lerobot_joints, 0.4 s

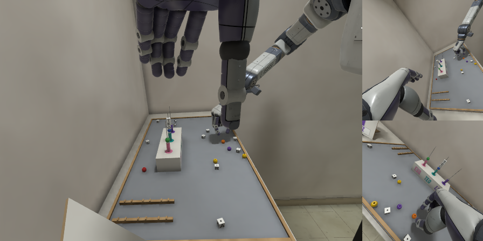R joints -35 69 -6 125 30 -34 38, 349 -319 65, -2 9 -100, 97 24 0, 13, tips 15 27 124, 15 66 126, 7 44 74, -10 41 66, -21 39 59. L joints 42 49 -24 120 88 -75 -15, 479 151 363, 11 -23 -97, -40 88 -26, 96, tips 15 12 123, 21 -106 124, 4 -106 125, -13 -107 122, -28 -104 102. Torso joints 851. Base. Camera 493 349 408, 3 -92 -39, -100 -1 -7
{"right_j1.pos": -35.1, "right_j2.pos": 69.0, "right_j3.pos": -6.3, "right_j4.pos": 124.9, "right_j5.pos": 30.1, "right_j6.pos": -33.7, "right_j7.pos": 37.5, "right_grip.pos": 13, "right_thumb_x.pos": 14.8, "right_thumb_y.pos": 27.4, "right_thumb_z.pos": 124.3, "right_index_x.pos": 14.9, "right_index_y.pos": 66.3, "right_index_z.pos": 125.7, "right_middle_x.pos": 6.6, "right_middle_y.pos": 44.1, "right_middle_z.pos": 74.2, "right_ring_x.pos": -9.6, "right_ring_y.pos": 40.8, "right_ring_z.pos": 65.7, "right_little_x.pos": -21.3, "right_little_y.pos": 39.5, "right_little_z.pos": 59.5, "left_j1.pos": 42.4, "left_j2.pos": 49.1, "left_j3.pos": -23.8, "left_j4.pos": 119.6, "left_j5.pos": 88.1, "left_j6.pos": -75.3, "left_j7.pos": -15.1, "left_grip.pos": 100, "left_thumb_x.pos": 15.0, "left_thumb_y.pos": 12.0, "left_thumb_z.pos": 123.1, "left_index_x.pos": 21.1, "left_index_y.pos": -105.7, "left_index_z.pos": 124.2, "left_middle_x.pos": 4.0, "left_middle_y.pos": -106.2, "left_middle_z.pos": 125.3, "left_ring_x.pos": -12.5, "left_ring_y.pos": -106.9, "left_ring_z.pos": 121.5, "left_little_x.pos": -28.1, "left_little_y.pos": -104.4, "left_little_z.pos": 102.2, "t1.pos": 850.5, "forward.pos": 0.0, "left.pos": 0.0, "turn_left.pos": 0.0}

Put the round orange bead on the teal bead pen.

{"right_j1.pos": -29.8, "right_j2.pos": 63.9, "right_j3.pos": -12.8, "right_j4.pos": 120.0, "right_j5.pos": 28.1, "right_j6.pos": -32.4, "right_j7.pos": 34.0, "right_grip.pos": 8, "right_thumb_x.pos": 14.8, "right_thumb_y.pos": 32.4, "right_thumb_z.pos": 124.3, "right_index_x.pos": 14.9, "right_index_y.pos": 60.3, "right_index_z.pos": 125.7, "right_middle_x.pos": 6.6, "right_middle_y.pos": 44.2, "right_middle_z.pos": 74.4, "right_ring_x.pos": -9.6, "right_ring_y.pos": 40.8, "right_ring_z.pos": 65.7, "right_little_x.pos": -21.2, "right_little_y.pos": 39.5, "right_little_z.pos": 59.6, "left_j1.pos": 42.3, "left_j2.pos": 49.1, "left_j3.pos": -23.8, "left_j4.pos": 119.6, "left_j5.pos": 88.1, "left_j6.pos": -75.3, "left_j7.pos": -15.1, "left_grip.pos": 100, "left_thumb_x.pos": 15.0, "left_thumb_y.pos": 12.0, "left_thumb_z.pos": 123.1, "left_index_x.pos": 21.1, "left_index_y.pos": -105.6, "left_index_z.pos": 124.2, "left_middle_x.pos": 4.0, "left_middle_y.pos": -106.2, "left_middle_z.pos": 125.3, "left_ring_x.pos": -12.6, "left_ring_y.pos": -106.9, "left_ring_z.pos": 121.5, "left_little_x.pos": -28.1, "left_little_y.pos": -104.4, "left_little_z.pos": 102.2, "t1.pos": 850.5, "forward.pos": 0.0, "left.pos": 0.2, "turn_left.pos": 0.0}
